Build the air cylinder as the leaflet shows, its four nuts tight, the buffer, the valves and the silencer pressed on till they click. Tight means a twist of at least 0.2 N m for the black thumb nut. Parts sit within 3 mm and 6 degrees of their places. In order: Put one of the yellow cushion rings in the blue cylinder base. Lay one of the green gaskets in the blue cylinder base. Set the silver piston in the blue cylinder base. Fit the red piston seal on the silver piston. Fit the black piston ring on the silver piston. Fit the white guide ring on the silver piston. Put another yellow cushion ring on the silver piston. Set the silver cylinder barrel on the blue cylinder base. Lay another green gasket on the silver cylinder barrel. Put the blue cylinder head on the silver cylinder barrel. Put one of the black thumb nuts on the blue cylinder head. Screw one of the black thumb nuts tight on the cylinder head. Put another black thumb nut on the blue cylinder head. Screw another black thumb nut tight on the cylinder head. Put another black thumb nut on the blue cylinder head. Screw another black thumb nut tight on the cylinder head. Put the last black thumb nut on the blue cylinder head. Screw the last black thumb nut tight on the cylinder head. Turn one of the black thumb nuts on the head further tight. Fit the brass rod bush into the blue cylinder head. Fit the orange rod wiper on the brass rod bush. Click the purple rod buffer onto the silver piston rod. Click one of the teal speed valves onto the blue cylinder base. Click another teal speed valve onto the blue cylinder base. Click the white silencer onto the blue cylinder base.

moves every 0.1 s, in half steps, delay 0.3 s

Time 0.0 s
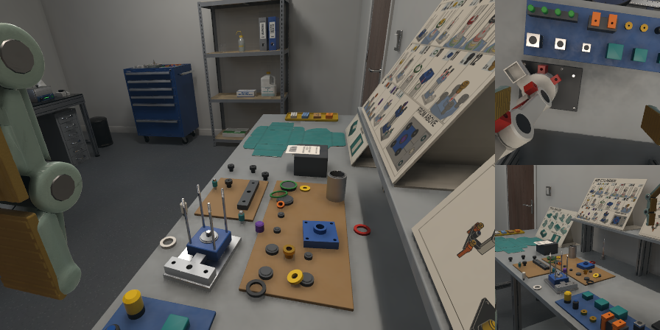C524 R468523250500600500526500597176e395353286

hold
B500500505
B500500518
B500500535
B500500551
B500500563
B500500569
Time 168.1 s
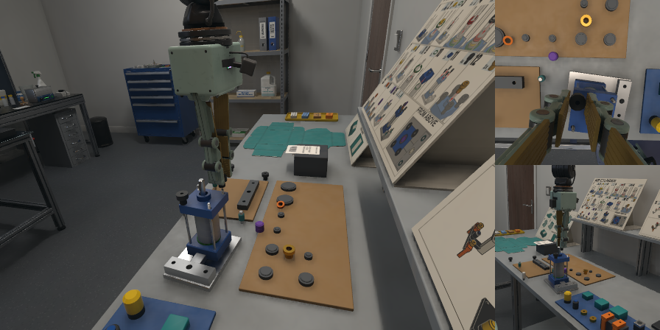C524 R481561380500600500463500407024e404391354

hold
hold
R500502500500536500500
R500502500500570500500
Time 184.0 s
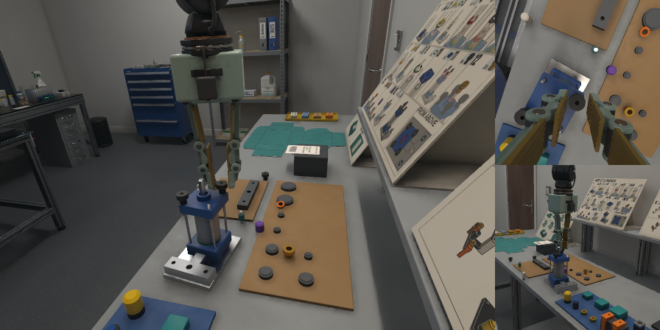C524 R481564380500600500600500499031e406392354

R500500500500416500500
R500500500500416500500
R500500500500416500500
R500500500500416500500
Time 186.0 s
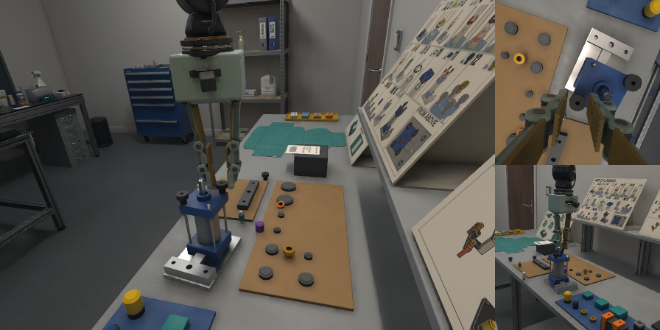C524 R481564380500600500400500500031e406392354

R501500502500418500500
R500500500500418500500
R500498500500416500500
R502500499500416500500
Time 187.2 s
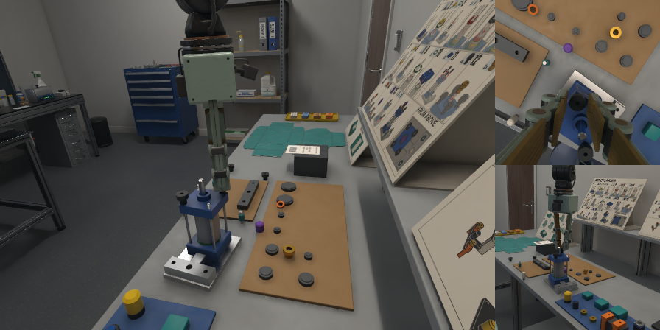C524 R481564380500600500513500401031e406392354

R500500500
hold
hold
hold
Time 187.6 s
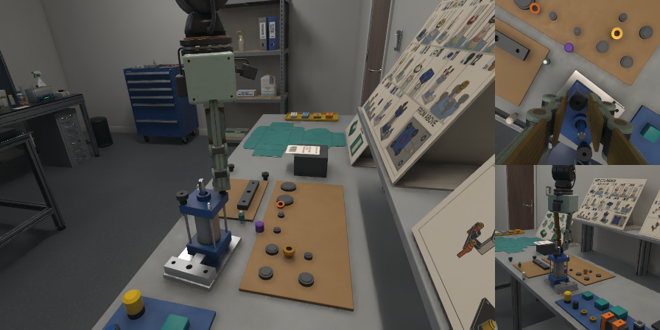C524 R481564380500600500514500401025e406392354

R500500500500504500500
R500500500500528500500
R500500500500560500500
R500500500500580500500
R500500500500584500500
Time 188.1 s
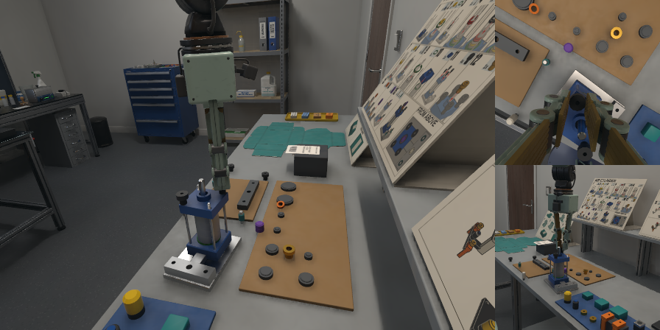C524 R481564380500600500511500401024e406392354

R500500500500584500500
R500500500500584500500
R500500500500584500500
R500500500500584500500
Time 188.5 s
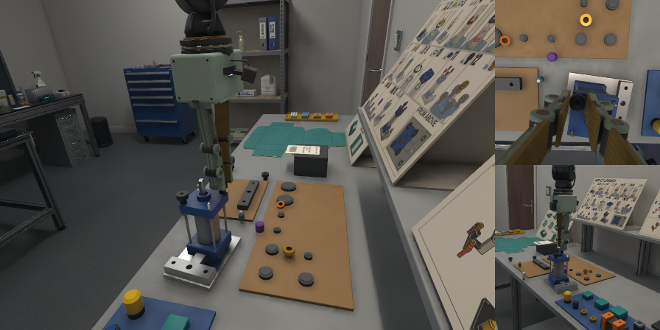C524 R481564380500600500463500407024e406392354

R500500500500584500500
R500500500500584500500
R500500500500584500500
R500500500500584500500
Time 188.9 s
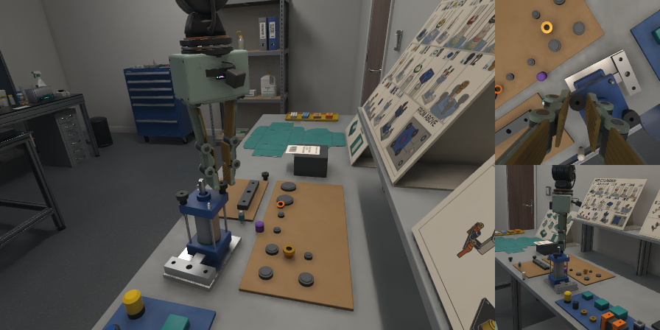C524 R481564380500600500416500445024e406392354

R500500500500584500500
R500500500500584500500
R500500500500584500500
R500500500500584500500
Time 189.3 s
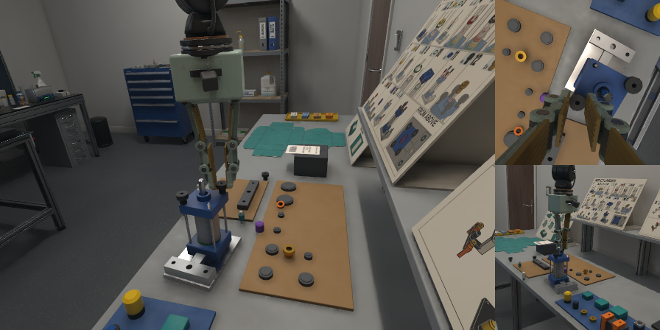C524 R481564380500600500401500511024e406392354

R500500500500584500500
R500500500500584500500
R500500500500584500500
R500500500500584500500
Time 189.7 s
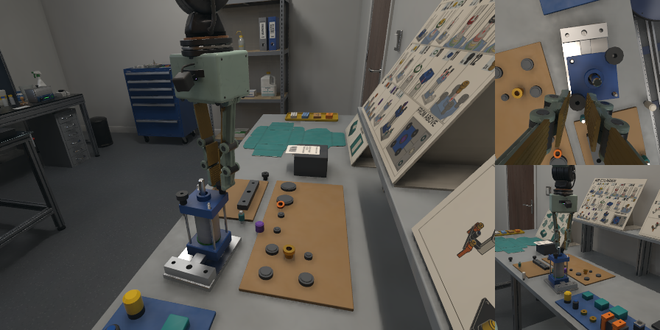C524 R481564380500600500425500566024e406392354

R500500500500584500500
R500500500500584500500
R502500499500584500500
R502500499500584500500
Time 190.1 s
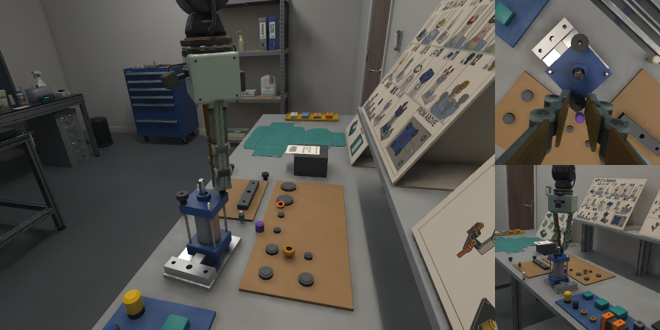C524 R481564380500600500477500597024e406392354

R500500500500584500500
R500500500500584500500
R500500500500584500500
R500500500500584500500
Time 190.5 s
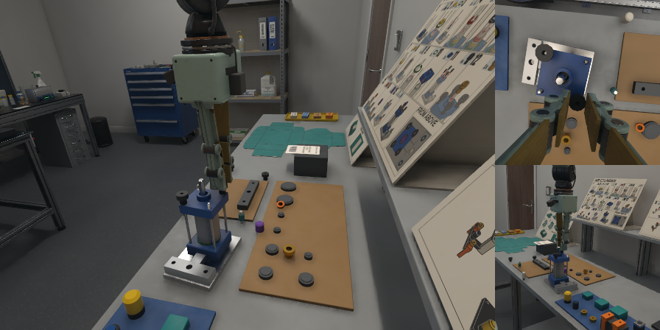C524 R481564380499600500537500593024e406392354

R500500500500586500500
R500500500500584500500
R500500500500584500500
R500500500500584500500
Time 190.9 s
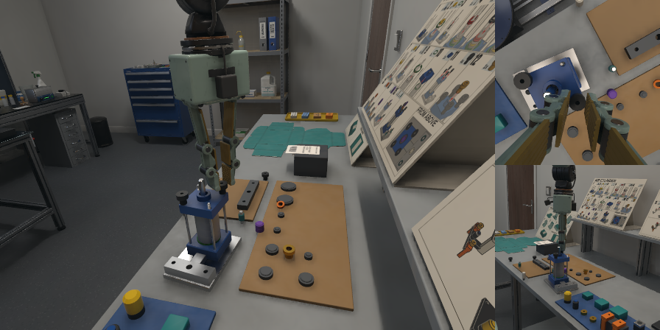C524 R481564380500600500584500554024e406392354

R500500500500584500500
R500500500500584500500
R500500500500584500500
R500500500500584500500
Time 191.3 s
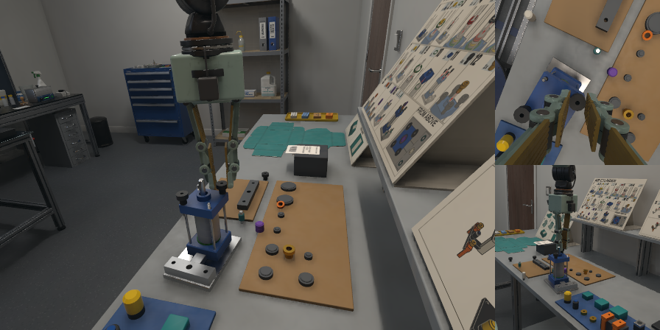C524 R481564380500600500600500496024e406392354

R500500500500584500500
R500498500500584500500
R500498500500568500500
R500498500500536500500
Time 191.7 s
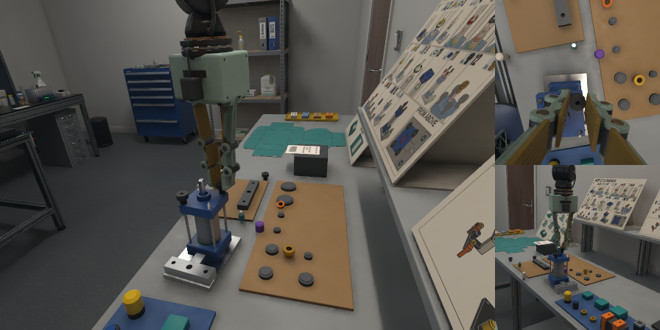C524 R481564380500600500579500439024e406392354

hold
R500498500500502500500
hold
hold
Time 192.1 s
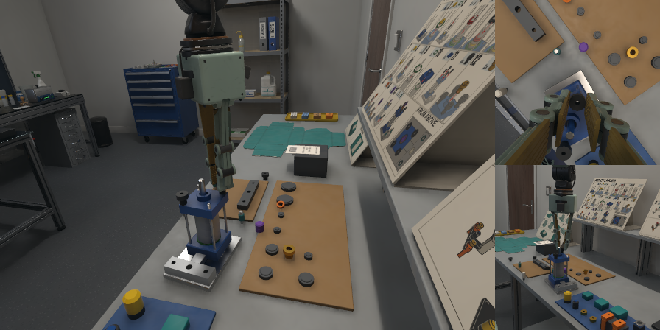C524 R481564380500600500550500413024e406392354

R500498500500500500515
R500498500500500500507
hold
hold
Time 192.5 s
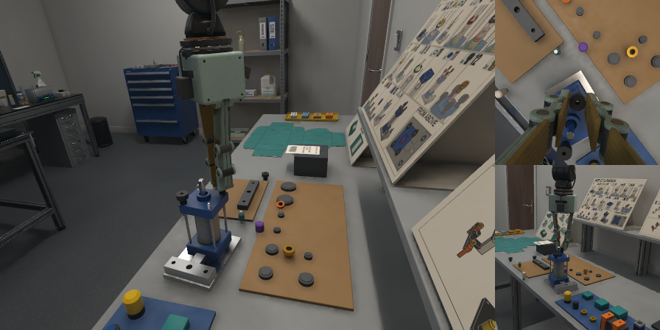C524 R481564380500600500549500413024e406392354

R500502500500484500500
R500502500500452500500
R500500500500426500500
R500500500500416500500
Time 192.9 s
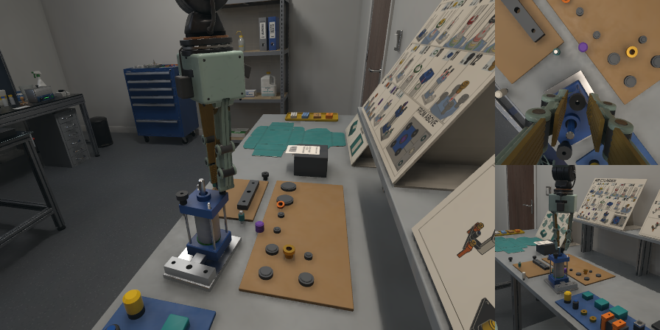C524 R481564380500600500550500413031e406392354

R500500500500416500500
R500500500500416500500
R500500500500414500500
R500500500500416500500
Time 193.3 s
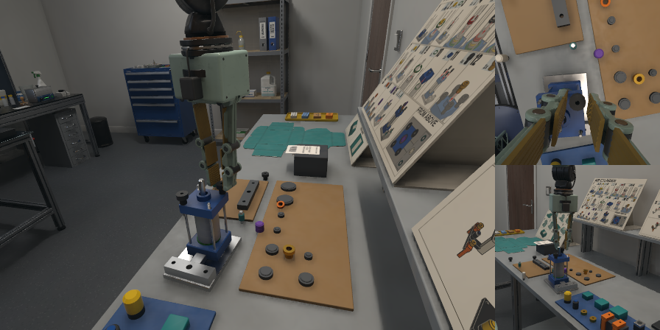C524 R481564380500600500587500450031e406392354

R500500500500416500500
R500500500500416500500
R500500500500416500500
R500500500500416500500
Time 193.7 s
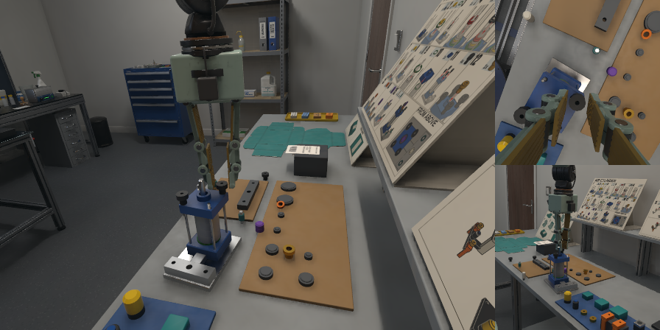C524 R481564380500600500600500502031e406392354

R500500500500416500500
R500500500500416500500
R500500500500416500500
R500500500500416500500
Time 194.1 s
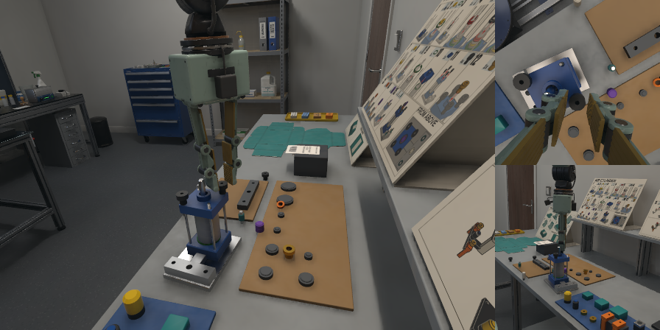C524 R481564380500600500576500565031e406392354

R500500500500416500500
R500500500500416500500
R500500500500416500500
R500500500500416500500
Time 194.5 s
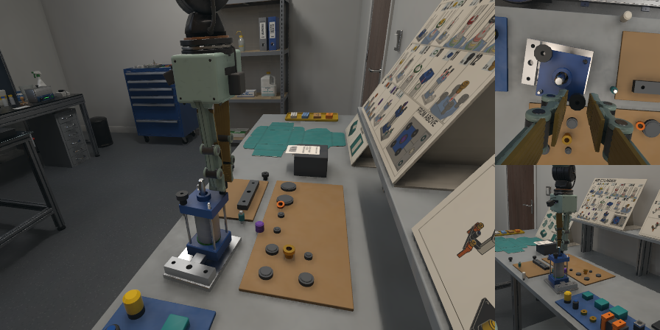C524 R481564380500600500532500595031e406392354

R500500500500416500500
R500500500500416500500
R500500500500416500500
R500500500500416500500
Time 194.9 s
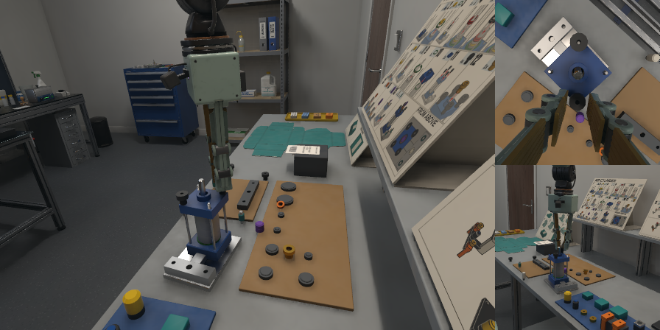C524 R481564380500600500464500593031e406392354

R500500500500416500500
R500500500500416500500
R500500500500418500500
R499500498500416500500
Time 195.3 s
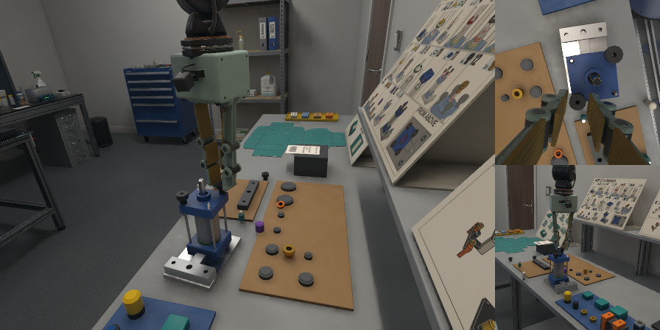C524 R481564380500600500421500561031e406392354

R500500500500416500500
R500500500500416500500
R500500500502416499500
R500500500502416499500
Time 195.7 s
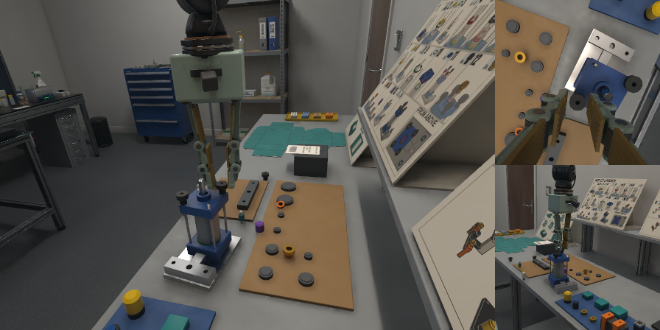C524 R481564380500600500400500497031e406392354

R500500500500416500500
R500500500499416498500
R500500500500416500500
R500500500500416500500
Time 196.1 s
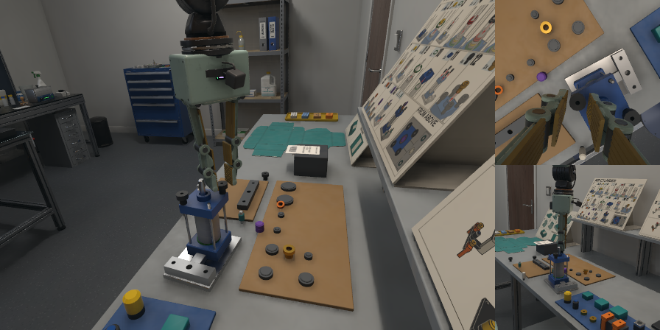C524 R481564380500600500420500440031e406392354

R502500499500416500500
R500500500500416500500
R500500500500422500500
R500500500500450500500
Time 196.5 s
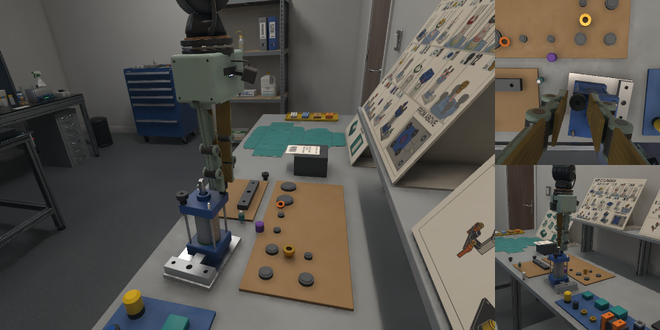C524 R481564380500600500469500405031e406392354

hold
hold
R500500500500502500483
hold
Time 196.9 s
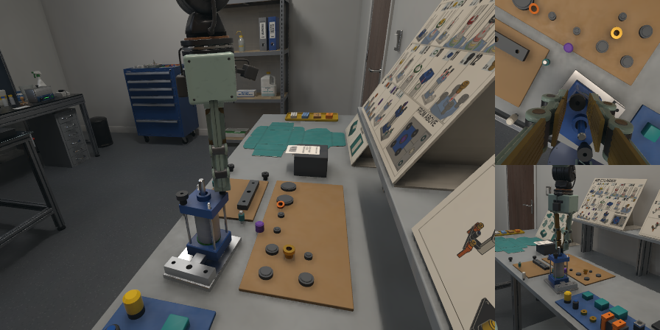C524 R481564380500600500514500401031e406392354

hold
hold
R500500500
hold
R500500500500506500500
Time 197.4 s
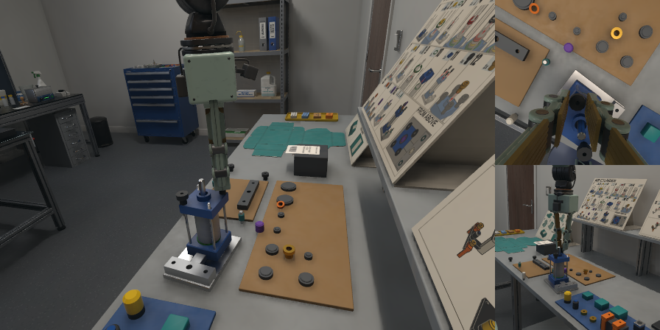C524 R481564380500600500514500401025e406392354

R500500500500534500500
R500500500500564500500
R500500500500580500500
R500500500500584500500
R500500500500584500500
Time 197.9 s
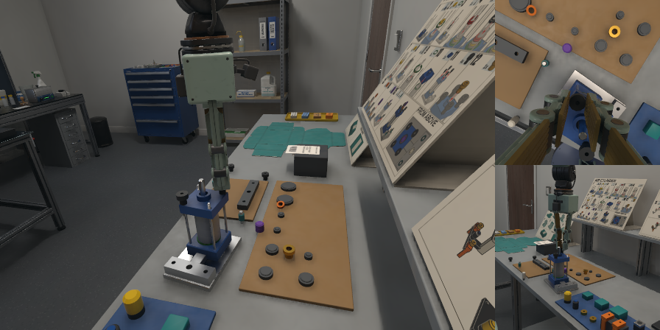C524 R481564380500600500504500400024e406392354

R500500500500584500500
R500500500500584500500
R500500500500584500500
R500500500500586500500
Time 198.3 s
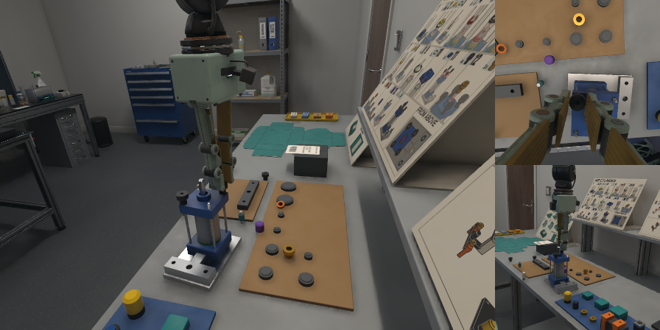C524 R481564380500600500454500411024e406392354

R500500500500584500500
R501500502500584500500
R501500502500584500500
R501500502500584500500
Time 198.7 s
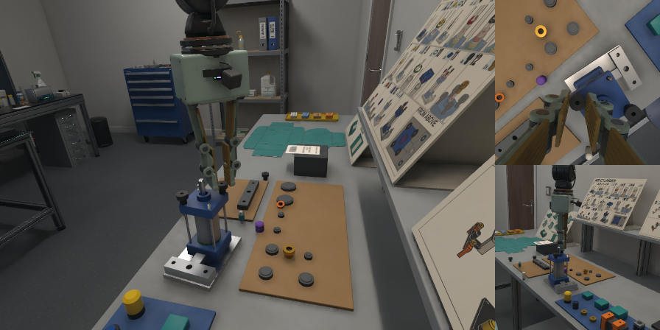C524 R481564380500600500408500462024e406392354

R501500502502584499500
R501500502502584499500
R501500502500584500500
R501500502500584500500
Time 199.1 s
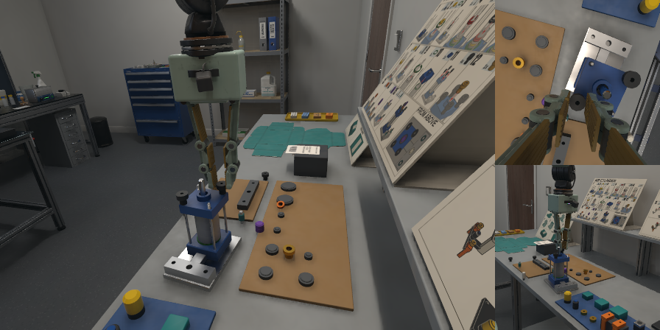C524 R481564380500600500402500522024e406392354

R501500502500584500500
R502500499502584499500
R503500501502584499500
R503500501502584499500
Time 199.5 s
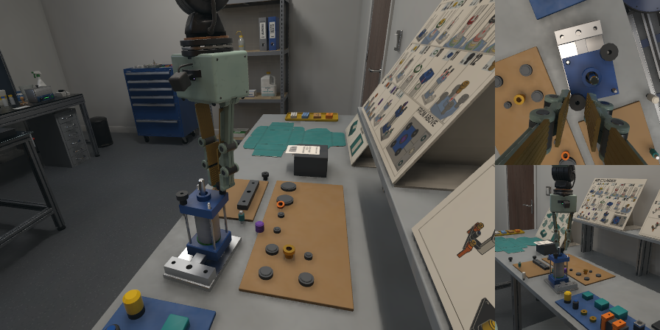C524 R481564380500600499433500574024e406392354

R501500502502584499500
R502500499500584500500
R502500499500584500500
R502500499500586500500
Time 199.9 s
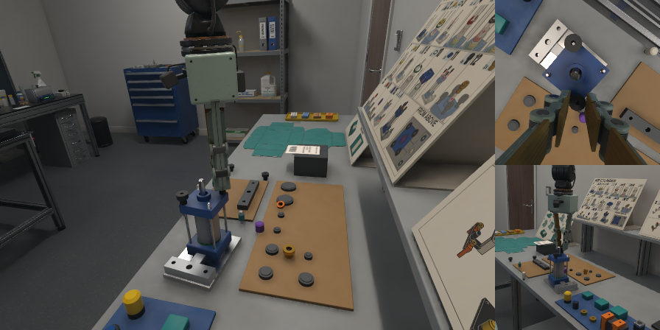C524 R481564380500600500480500598024e406392354

R502500499500584500500
R502500499500584500500
R502498499500584500500
R500498500499584498500
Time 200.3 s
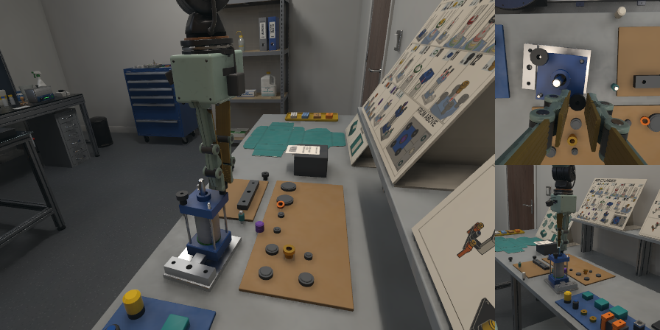C524 R481564380500600500540500592024e406392354

R500498500499584498500
R502498499500584500500
R502498499502584499500
R502498499502584499500
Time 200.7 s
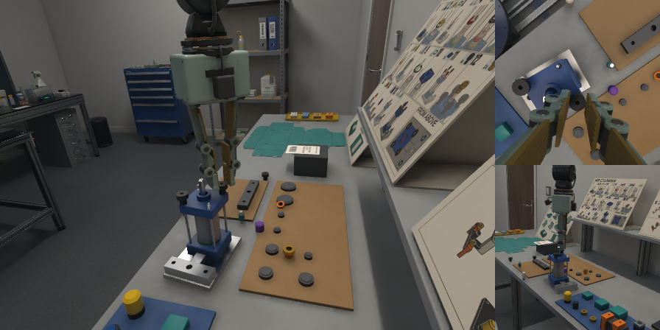C524 R481564380500600500589500545024e406392354

R500498500500584500500
R500498500500586500500
R500498500500586500500
R500498500500584500500
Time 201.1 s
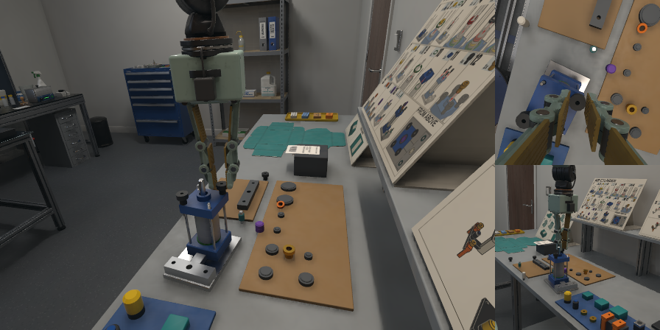C524 R481564380500600500599500485024e406392354

R500498500500584500500
R500498500500562500500
R500498500500530500500
hold
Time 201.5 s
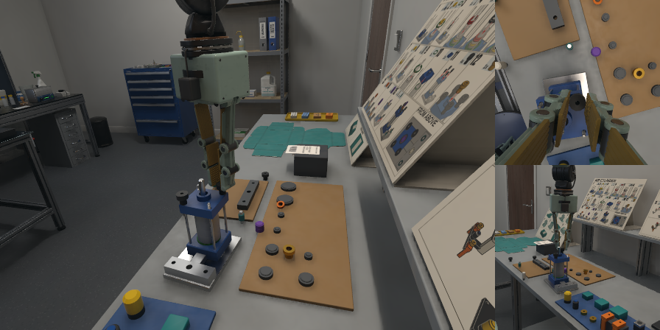C524 R481564380500600500572500431024e406392354

hold
R500498500500500500515
R500498500500500500507
hold
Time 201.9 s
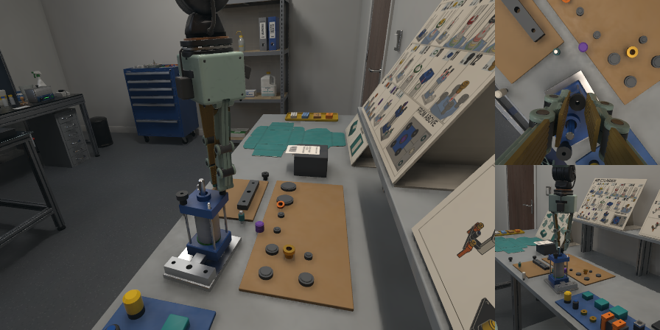C524 R481564380500600500550500413024e406392354

hold
hold
hold
R500500500500492500500
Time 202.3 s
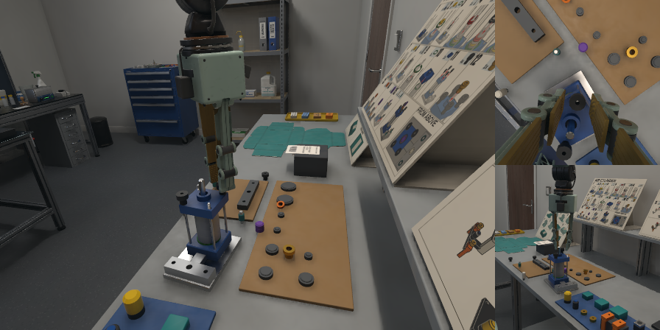C524 R481564380500600500550500413038e406392354

R500500500500464500500
R500500500500434500500
R500500500500418500500
R500500500500416500500
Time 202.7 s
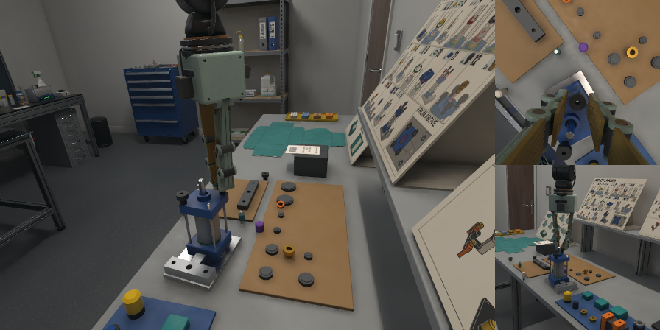C524 R481564380500600500550500413031e406392354

R500500500500418500500
R500500500500418500500
R500500500500418500500
R500500500500418500500
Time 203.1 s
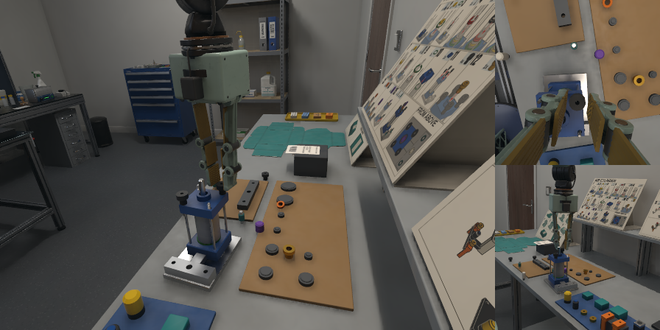C524 R481564380500600500588500452031e406392354

R500500500500418500500
R500500500500418500500
R500500500500418500500
R500500500500418500500
